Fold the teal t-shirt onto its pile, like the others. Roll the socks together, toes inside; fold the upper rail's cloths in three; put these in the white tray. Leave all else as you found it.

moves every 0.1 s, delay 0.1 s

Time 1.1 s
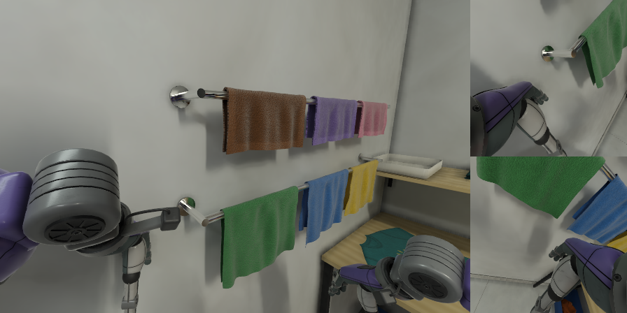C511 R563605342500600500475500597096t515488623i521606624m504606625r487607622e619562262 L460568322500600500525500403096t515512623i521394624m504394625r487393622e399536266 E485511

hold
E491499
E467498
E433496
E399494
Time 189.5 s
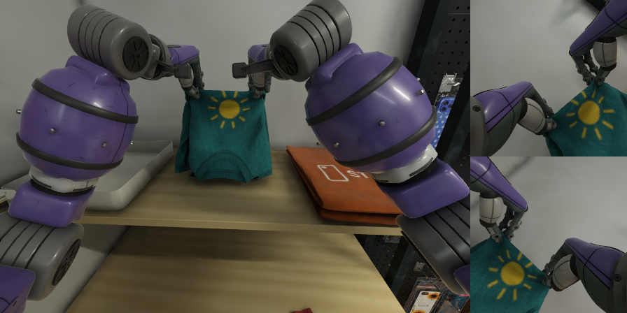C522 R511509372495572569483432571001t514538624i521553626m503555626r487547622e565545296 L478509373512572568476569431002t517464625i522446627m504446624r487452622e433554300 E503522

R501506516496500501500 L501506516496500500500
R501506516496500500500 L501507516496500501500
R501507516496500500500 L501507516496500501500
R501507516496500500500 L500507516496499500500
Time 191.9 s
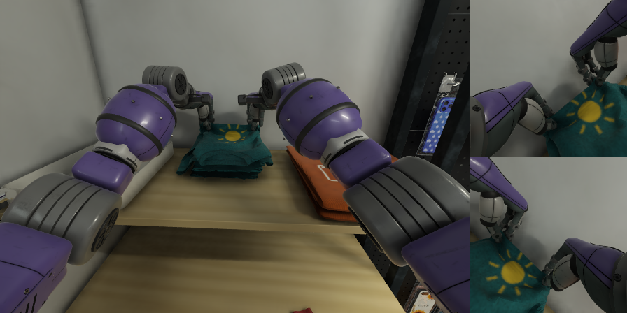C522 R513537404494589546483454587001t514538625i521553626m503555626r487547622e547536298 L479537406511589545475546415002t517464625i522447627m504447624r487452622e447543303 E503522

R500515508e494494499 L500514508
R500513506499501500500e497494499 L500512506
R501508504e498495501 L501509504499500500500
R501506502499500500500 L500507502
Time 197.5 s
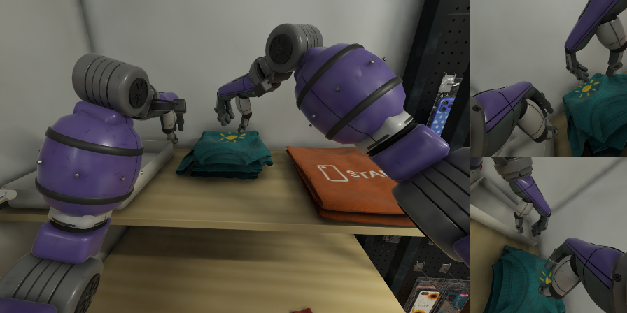C522 R497529374498591542419474552033t515523625i521571626m504571625r488571622e561533297 L464533369501586550498550414026t515474624i521433625m504432625r487431622e438568297 E503522

R474503497501489487500 L497507489
R474504497500490487500 L497507489500501500500
R474504498500490487500 L497507489500501500500
R475507499501491489500e472485496 L497509489
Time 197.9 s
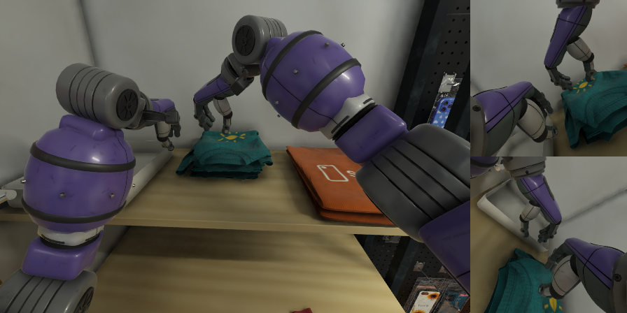C522 R486531373508590543408490539033t515523625i521571626m504571625r488571622e549527297 L462536365502586551496551414026t515474624i521433625m504432625r487431622e436573295 E503522

R477509499501493491500e477487495 L498513488500501500500
R480514501500496495500e482493496 L499520486501501500500
R483517503500498498500e487499498 L499525485
R487515503e492502499 L499523488501500500500
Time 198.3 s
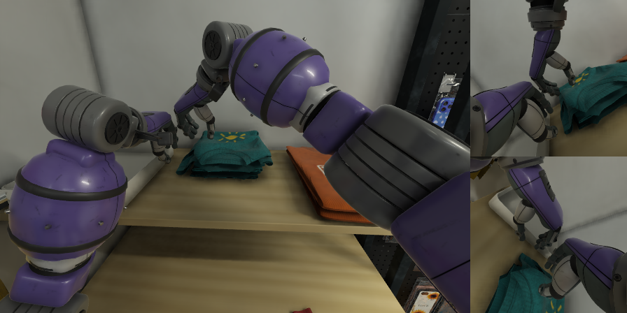C522 R477536373514589544405500530033t515523625i521571626m504571625r488572622e538522296 L462543359502585552496552415026t515474624i521433625m504432625r487431622e434579291 E503522

R491511502e494503500 L499517492
R495506502e497501499 L500509496
R498504501 L500504498
hold
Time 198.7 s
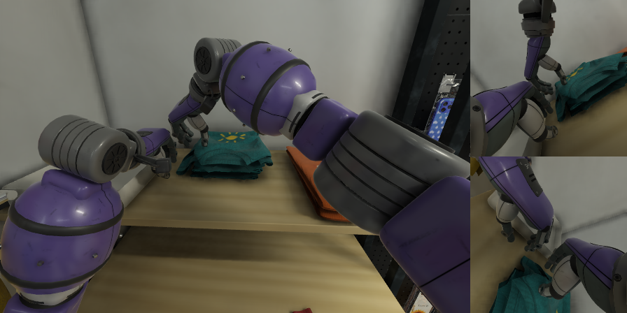C522 R474540374515588544405501530033t515523625i521571626m504571625r488572622e535523296 L461549356502585553496553415026t515474624i521433625m504432625r487431622e432586286 E503522

hold
R500505501
R501510502
R501513503e505504502
R501512503e505502501
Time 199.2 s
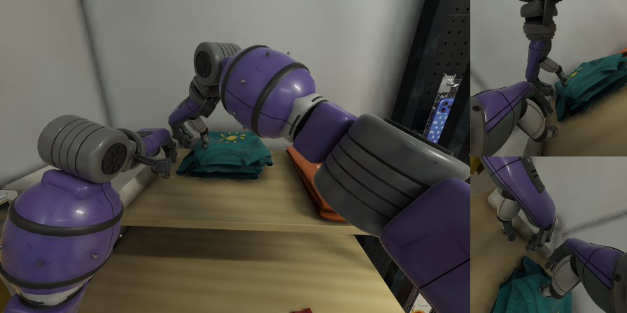C522 R474542374514588544405500530033t515523625i521571626m504571625r488572622e536524296 L461549356502585553496553415026t515474624i521433625m504432625r487431622e432586286 E503522

R501511503e504502501
R501511502e503503502
R500509502e503503500
R500503501
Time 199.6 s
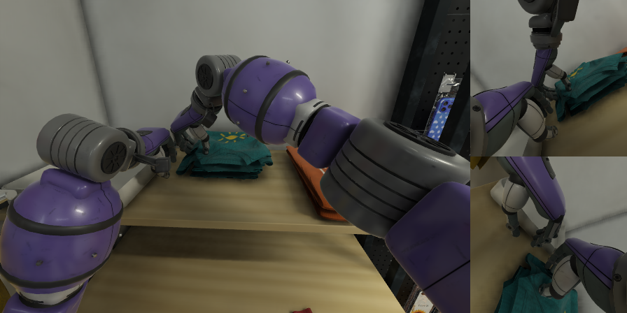C522 R474547375514588544405501530033t515523625i521571626m504571625r488572622e537525296 L461549356502585553496553415026t515474624i521433625m504432625r487431622e432586286 E503522

hold
L500500501
hold
Rt501504500i500496500m500497500r500497500
Rt501506500i500494500m500495500r500495500
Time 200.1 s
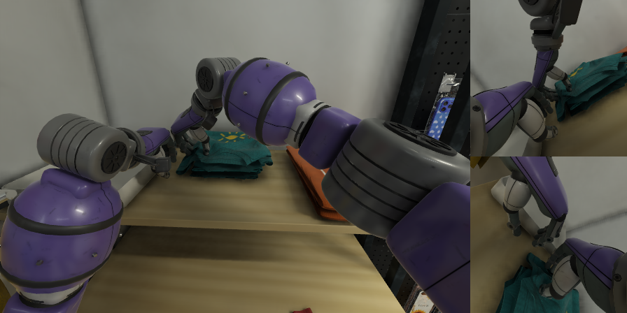C522 R474547375515588544405501530033t514523625i521571626m504571625r488572622e537524296 L461549356502585553496553415026t515474624i521433625m504432625r487431622e432586286 E503522

Ri500494500m500495500r500495500
Rt501506500i500494500m500495500r500495500
Rt501506500i500494500m500495500r500495500
Rt501507500i500494500m500495500r500495500
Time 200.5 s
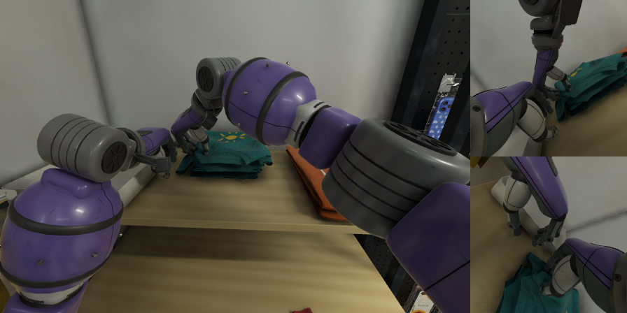C522 R474547375515588544405501530024t514526625i521564626m504565625r488566622e537524296 L461549356502585553495553415026t515474624i521433625m504432625r487431622e432586286 E503522

Rt501508499i500493499m500495500r500495500
Rt501509499i500493500m500495500r500495500
Rt502508499i500494500m500495500r500495500
Rt502507500i500494500m500495500r500495500
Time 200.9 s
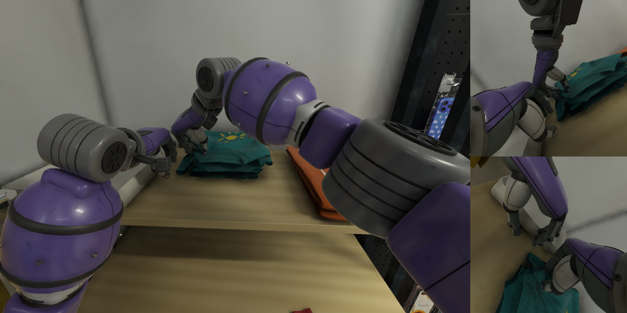C522 R474547375515588544405501530011t513531625i521556626m504559625r488559622e537524296 L461549356502585553496553415026t515474624i521433625m504432625r487431622e432586286 E503522

Rt502507500i500493499m500495500r500494500
Rt502508499i500492498m500495500r500494500
Rt502505499m500494500r500494500
Rm500494500r500494500
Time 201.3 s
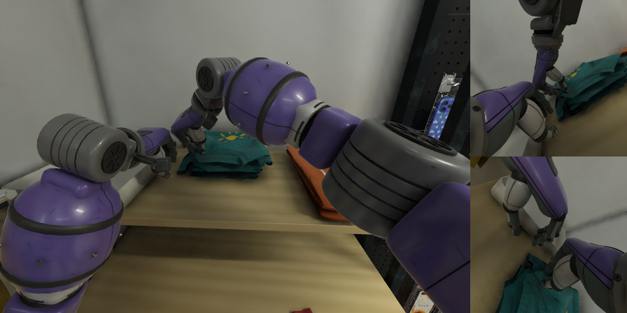C522 R474547376515588545405500530002t513534626i521551626m504553626r488553622e537524296 L461549356502585553496553415026t515474624i521433625m504432625r487431622e432586286 E503522

Rt502512497i499495498m500498498
Rt504525492i498488495m501496496
Rt505535485i498482492m501493495
Rt506537483i498480491m501490495
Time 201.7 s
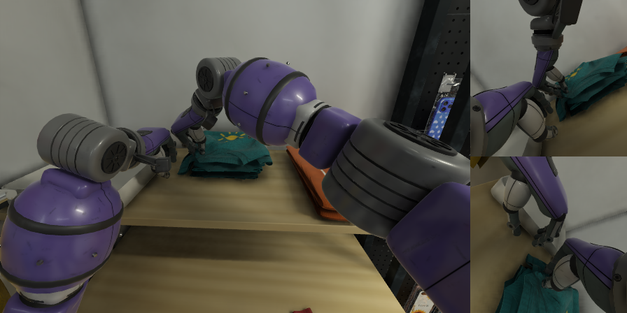C522 R474547376515588545405500530000t513535625i520550626m504552626r487547622e537524296 L461549356502585553496553415026t515474624i521433625m504432625r487431622e432586286 E503522

hold
hold
Rt506537483m501489494
hold
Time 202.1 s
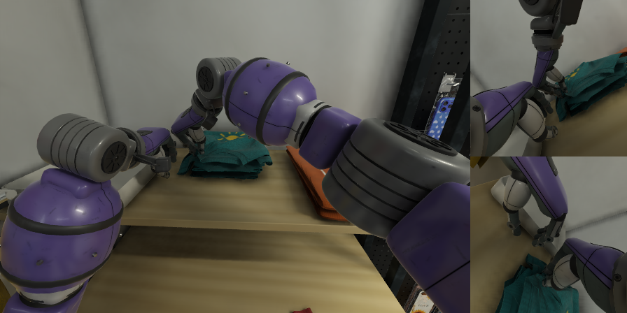C522 R474547376514588545405500530000t513537625i522549625m504552626r487547622e537524296 L461549356502585553496553415026t515474624i521433625m504432625r487431622e432586286 E503522

hold
hold
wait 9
R500498501
R501493501
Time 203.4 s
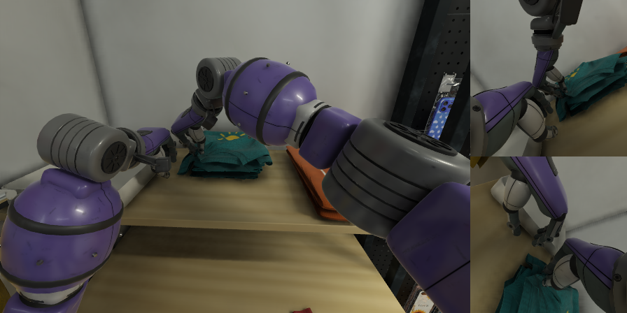C522 R474547376514588545405500530000t513537625i522549625m506552626r487547622e537524296 L461549356502585553496553415026t515474624i521433625m504432625r487431622e432586286 E503522

R502489501e499490496
R503488501e499488496
R503488501e496491497
R502490501e497493496
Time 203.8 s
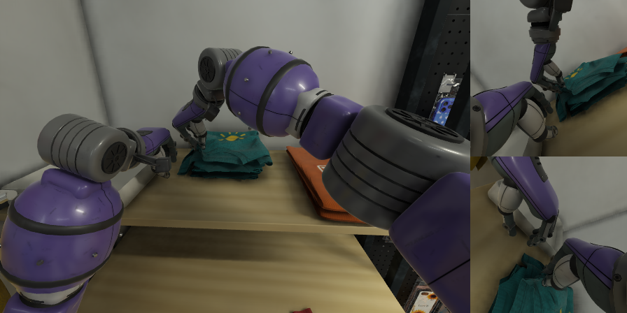C522 R476543376514588544405500530000t513537625i522549625m506552626r487547622e537521295 L461549356502585553496553415026t515474624i521433625m504432625r487431622e432586286 E503522

hold
hold
R500500500
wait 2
R503497501501499502500 L500501501
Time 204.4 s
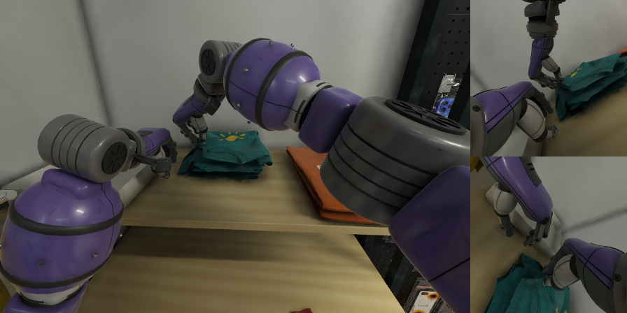C522 R476541376514588544405500530000t513537625i522549625m506552626r487547622e535519295 L461549356502585553496553415026t515474624i521433625m504432625r487431622e432586286 E503522

R506494502502498505500 L501502503
R511491503503497508500 L502503505499500500500
R513488504503496509500e527502502 L503503506
R515488504504496510500 L503503507499500500500e506501502
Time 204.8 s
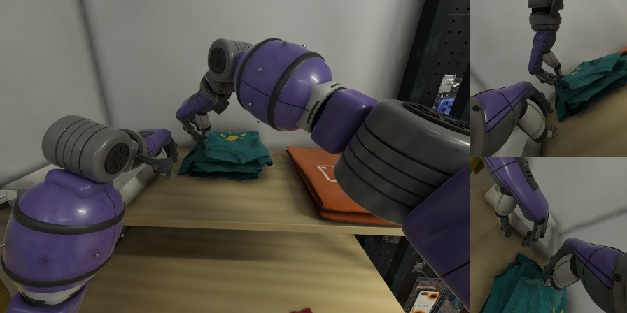C522 R478538377508588547404494527000t513537625i522549625m506552626r487547622e541520296 L462550357502585552496552415026t515474624i521433625m504432625r487431622e433586286 E503522

R516489504504496511500 L503503507
R517487504504495512500 L502500508
R518498506503495511500 L503508508498500500500
R518495506504495511500 L502504509
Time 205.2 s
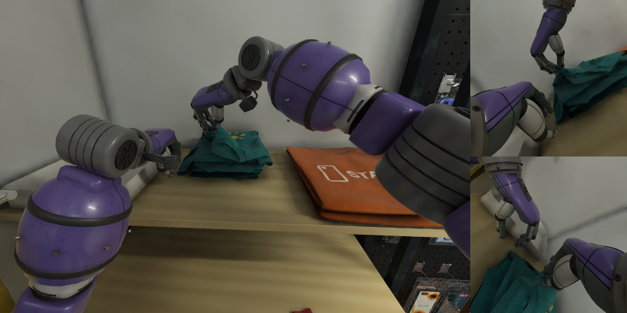C522 R484533379491585552405477521000t513537625i522549625m506552626r487547622e553522296 L463551360502586551496551414026t515474624i521432625m504432625r487431622e434586286 E503522

R518495506504496510500 L502503508
R515497504504497508500 L502502507
R510498503503497506500 L501501505
R505499502 L500501503499500500500
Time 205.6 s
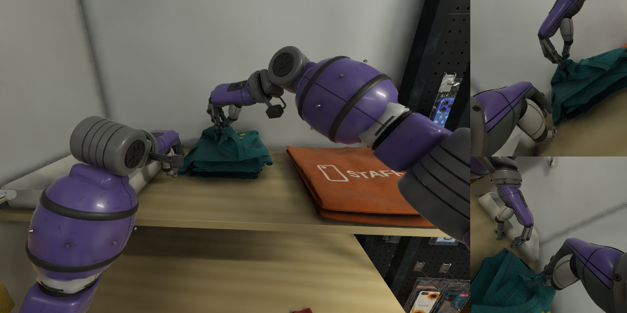C522 R490531381476580556408463513000t513537625i522549625m506552626r487547622e561528296 L464552364502586550496550414026t515474624i521432625m504432625r487431622e435585287 E503522

R502500501 L500501501
hold
hold
R500500500500500501500
hold
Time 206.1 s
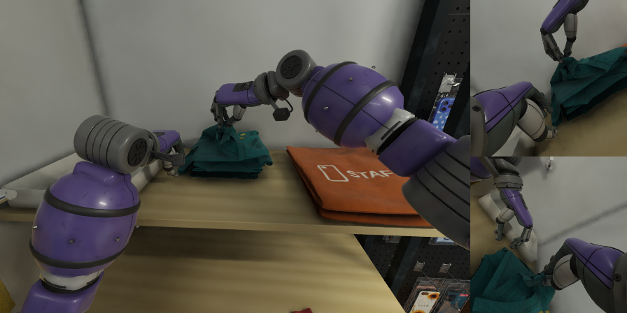C522 R492531382473578556409460511000t513537625i522549625m506552626r487547622e563529296 L464553364502587550496550413026t515474624i521432625m504432625r487431622e436585287 E503522

hold
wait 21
L500501501
L500503503
L501505505
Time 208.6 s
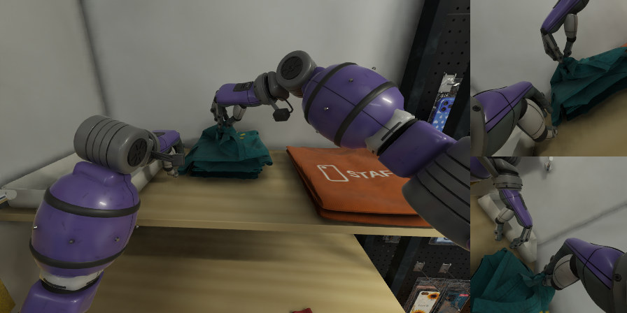C522 R492531382472578556409460511000t513537625i522549625m506553626r487547622e563530296 L464553365502587550496550413026t515474624i521432625m504432625r487431622e436585287 E503522

L502506505
L501507506
L501506507
L501504508
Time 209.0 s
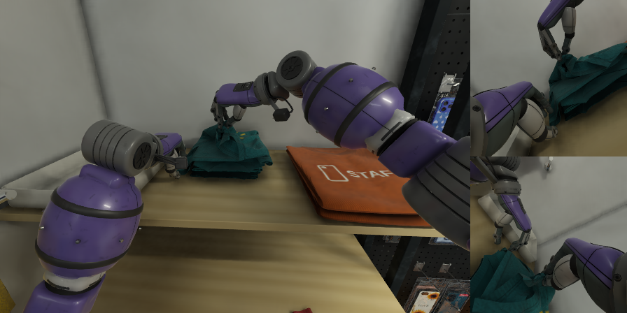C522 R492531382472578556409460511000t513537625i522549625m506553626r487547622e563530296 L464555367502587550496550413026t515474624i521432625m504432625r487431622e436586287 E503522

L501503508
L501502507
L500502506
Lt500502501
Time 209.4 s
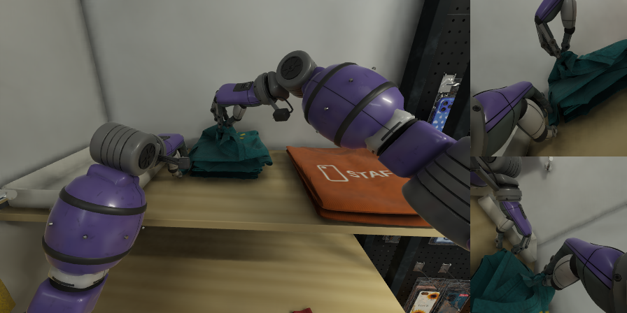C522 R492530382472578556409460511000t513537625i522549625m506553626r487547622e563530297 L465556370502587550496550413025t515473624i521432625m504432625r487431622e437586287 E503522

hold
Lt500503501
hold
Lt500504501
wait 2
Lt500498500i500503500m500504500r500504500
Lt500496500i500505500m500505500r500506500
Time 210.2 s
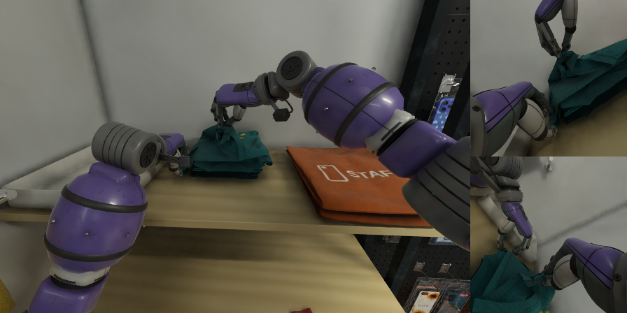C522 R492531382472578556409460511000t513537625i522549625m506553626r487547622e563530297 L464556371502587550496550413025t515473624i521433625m504433625r487431622e437585288 E503522

Lt500495500i500505500m500505500r500506500
Lt500496500i500505500m500506500r500506500
Lt500496500i500505500m500505500r500506500
Lt500496500i500505500m500506500r500506499
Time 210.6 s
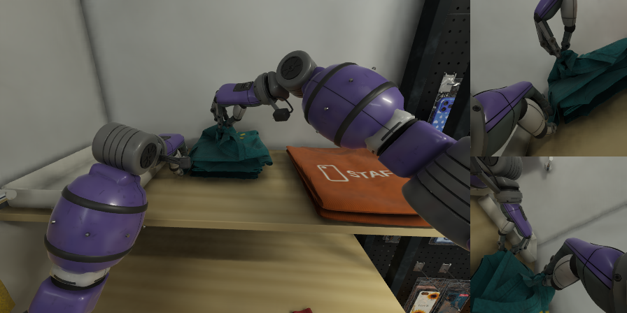C522 R492531382472578556409460511000t513537625i522549625m506553626r487547622e563530296 L465557371502587550496550413013t515467624i521439625m504440626r487439622e437585287 E503522

Lt500496500i500505500m500506500r500506499
Lt500496500i500506500m500506500r500506500
Lt500496500i500506500m500506500
Lt500496500i500506500m500506500r501505500
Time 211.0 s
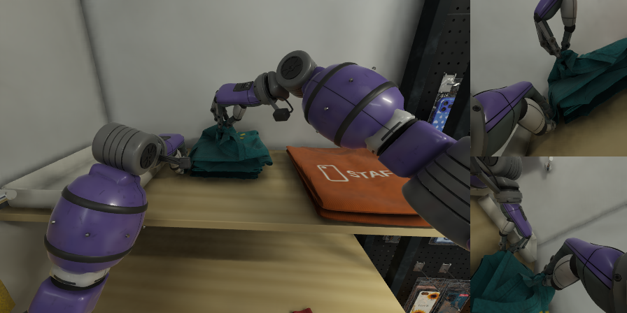C522 R492530382472578556409460511000t513537625i522549625m506553626r487547622e563530296 L465557371502587550496550413002t515463624i521445626m504447626r487447622e437586287 E503522

Lt500495500i500506499m500506500r501506500
Lt500494500i500507498
Lt500493499
Lt500492499i499504499
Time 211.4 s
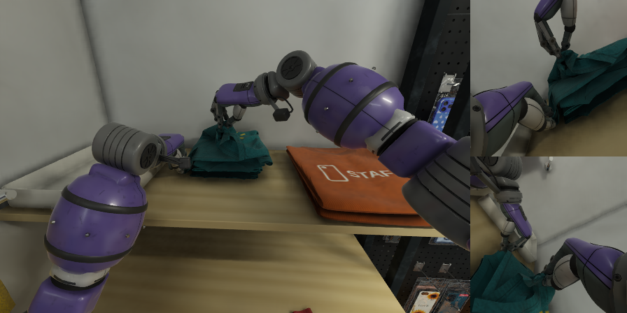C522 R492531382472578556409460511000t513537625i522549625m506553626r487547622e563530296 L464557371502587550496550413000t515461626i522448626m504453626r488453622e437586287 E503522

Lt501489496i498507497m501503498
Lt502478491i497515494m501506496
Lt504467483i497521490m501509494
Lt505465483i498521491
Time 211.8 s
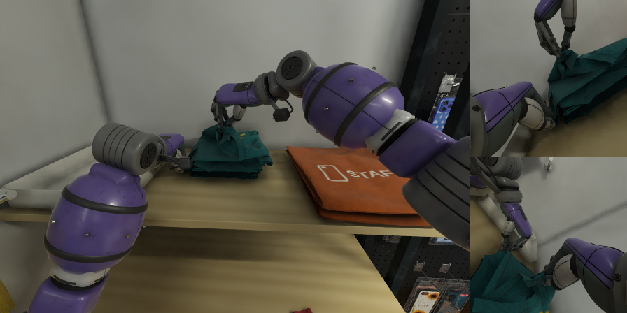C522 R492531382472578556409460511000t513537625i522549625m506553626r487547622e563530296 L464557371502587550496550413000t514460625i520449626m504454625r488453622e437586287 E503522

hold
L500501500
L501502501
hold
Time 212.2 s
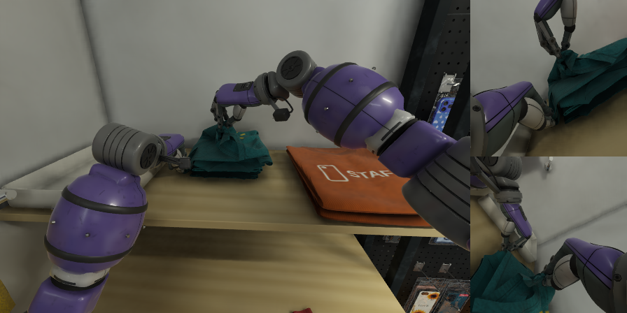C522 R492531382472578556409460511000t513537625i522549625m506553626r487547622e563530296 L465557371502587550496550413000t515458625i523449626m505455624r488453622e437586287 E503522

L500502501
L500502501
L500502501
L500502501
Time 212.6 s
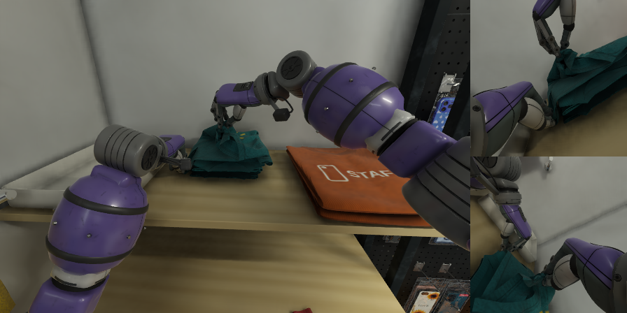C522 R492531382472578556409460511000t513537625i522549625m506553626r487547622e563530296 L465557371502587550496550413000t515458625i523449626m505455624r488453622e437586287 E503522

L500502501
hold
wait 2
L500499500
L500496500
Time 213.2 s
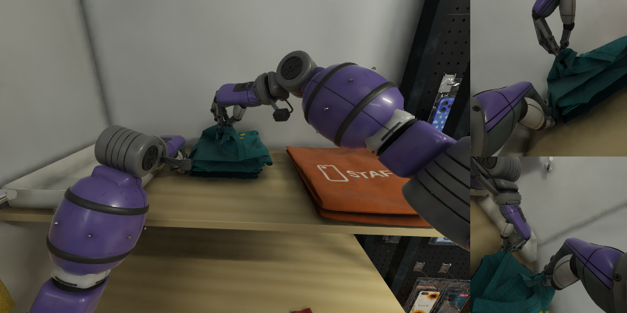C522 R492531382472578556409460511000t513537625i522549625m506553626r487547622e563530297 L465558371502587550496550413000t515458625i523449626m505455624r488453622e437586287 E503522

L500491500
L500487499
L500485499
L501485499
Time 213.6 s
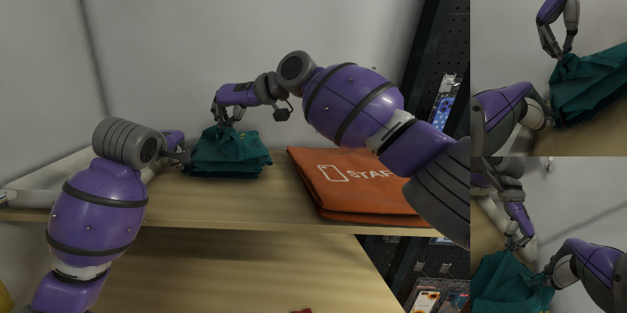C522 R492531382472578556409460511000t513537625i522549625m506553626r487547622e563530296 L465553371502587550496550413000t515458625i523449626m505455624r488453622e437584288 E503522

L502486499501501497500
L503486499502502495500
L503486500502502494500
L504487500502502494500
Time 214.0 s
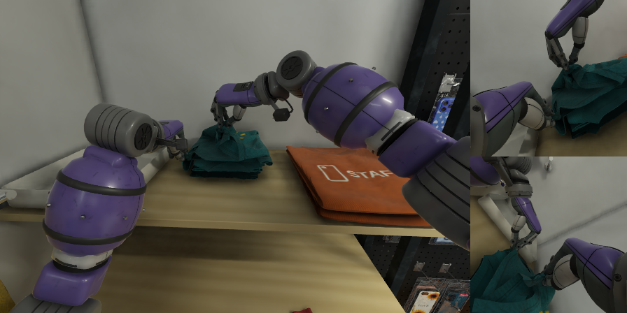C522 R492531382472578556409460511000t513537625i522549625m506553626r487547622e563530296 L466548371507586551496551414000t515458625i523449626m505455624r488453622e438581291 E503522

L504489500501501494500
L503493499501501496500
L502496500
hold
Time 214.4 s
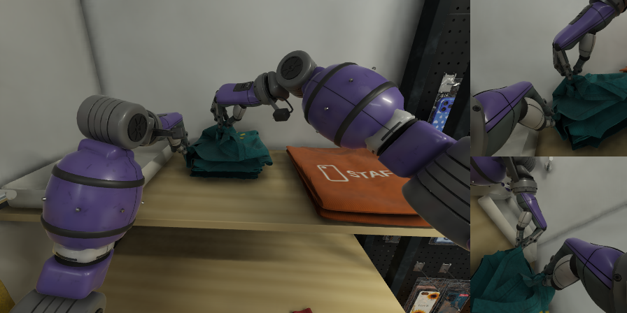C522 R492531382472578556409460511000t513537625i522549625m506553626r487547622e563530296 L467544371514584552498553415000t515458625i523449626m505455624r488453622e440580292 E503522

L500500500
L500500500500500499500
hold
hold
L502499500500501499500
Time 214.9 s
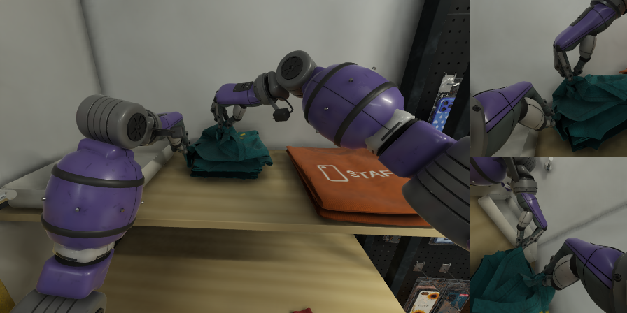C522 R492531382472578556409460511000t513537625i522549625m506553626r487547622e563530296 L468543371515584552499553415000t515458625i523449626m505455624r488453622e440580292 E503522

L505497499500501497500
L508494499500502495500e497496501
L511493499500503494500e492494502
L512494500500504493500e496497501
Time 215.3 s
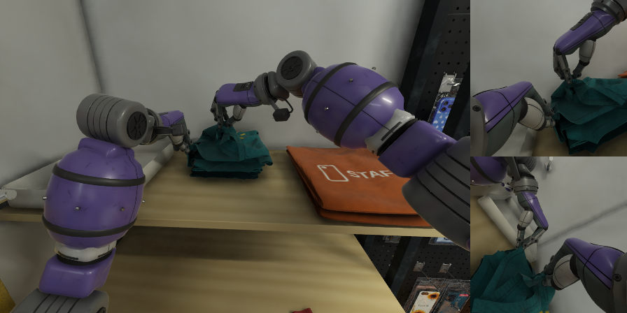C522 R492531382472578556409460511000t513537625i522549625m506553626r487547622e563530296 L470542370519583552499553415000t515458625i523449626m505455624r488453622e440579292 E503522

L513498499500504492500e503502500
L514499499501503492500e501503498
L514502499501503493500e496504497
L513503499501503493500e498506496
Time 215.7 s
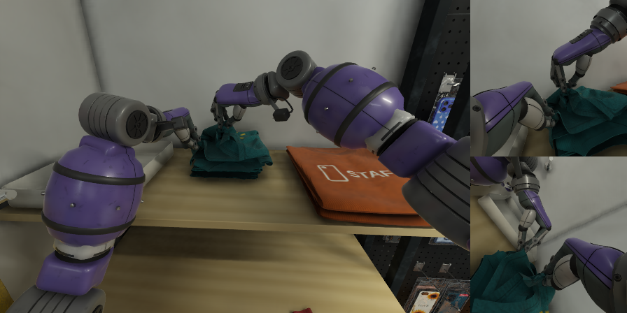C522 R492531382472578556409460511000t513537625i522549625m506553626r487547622e563530296 L476541370531580551501553415000t515458625i523449626m505455624r488453622e439579292 E503522

L513506499501503492500
L513507499501502492500
L513508499500501493500e501508495
L512509499499499494500e495505496
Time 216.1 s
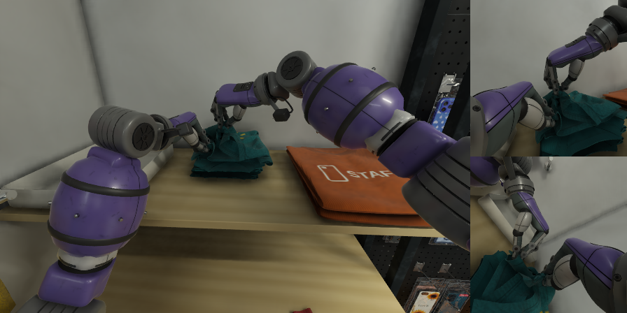C522 R492531382472578556409460511000t513537625i522549625m506553626r487547622e563530296 L482542370541576551503554416000t515458625i523449626m505455624r488453622e440582290 E503522

L510509499499499494500e497506496
L508508500499500495500
L507506500499500496500
hold
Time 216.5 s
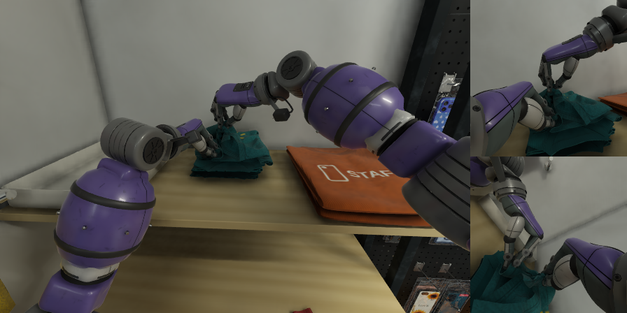C522 R492531382472578556409460511000t513537625i522549625m506553626r487547622e563530296 L486546369547573550508553415000t515458625i523449626m505455624r488453622e440584289 E503522

L502503500
Lr501505497
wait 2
Lr500503498
hold
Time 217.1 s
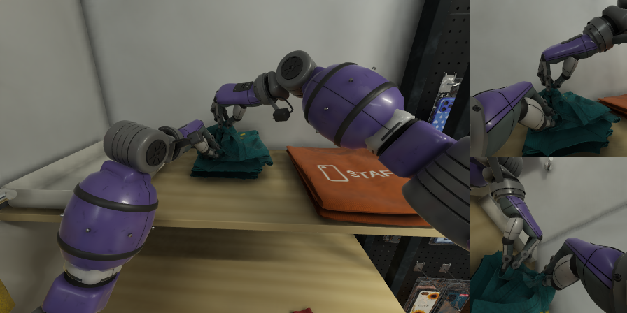C522 R492531382472578556409460511000t513537625i522549625m506553626r487547622e563530296 L487546369548572550510553415000t515458625i523449626m505455624r488453621e440585288 E503522

Lt504468484
L501501500t503478489i497512494m500500498r500498500
L501499500t501498497i499497499m499490501r500493500
L502498500t501513499i499487499m500485501r500482502
L502497500t502516500m500484501r500484501
L501497500t501516502i499488500m500488501r500489500e497497501
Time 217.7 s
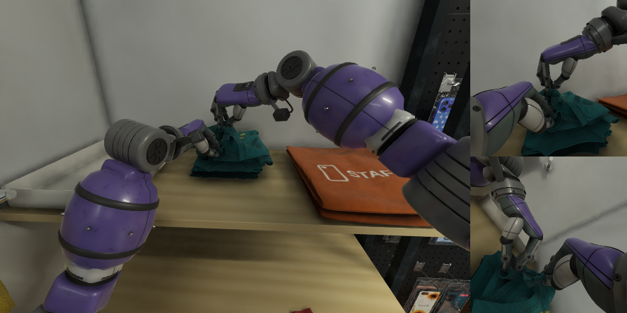C522 R492530382472578556409460511000t513537625i522549625m506553626r487547622e563530296 L487545369548572550510552415000t514459623i521444625m504447625r487445621e441585289 E503522

L500497499t500506501i500495500e493496501
L499496499e491494502
L500495498i500501500e492494503
L499491498t500499500e495493504
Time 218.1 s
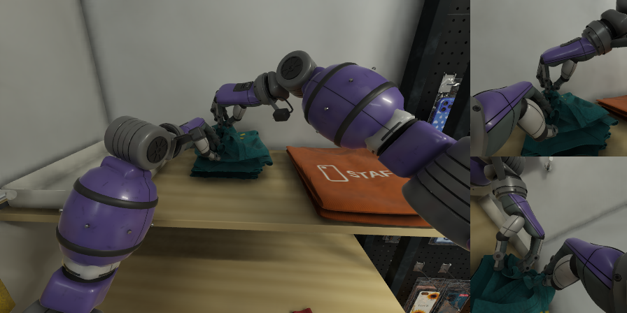C522 R492531382472578556409460511000t513537625i522549625m506553626r487547622e563530296 L488544369548572550510552415024t515473624i521434625m504435625r487434621e439583289 E503522

L498489497e498493504
L498488496e498492504
L495488495500500501500e497493503
L489488492500499505500
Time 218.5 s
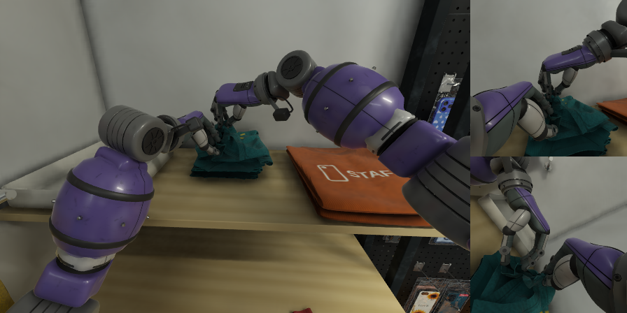C522 R492530382472578556409460511000t513537625i522549625m506553626r487547622e563530296 L487540368548572550510552415022t515472624i521435625m504435625r487434621e437580291 E503522

L482487488500498510500
L477488485500498513500
L476490484500498514500
L475494485500497513500
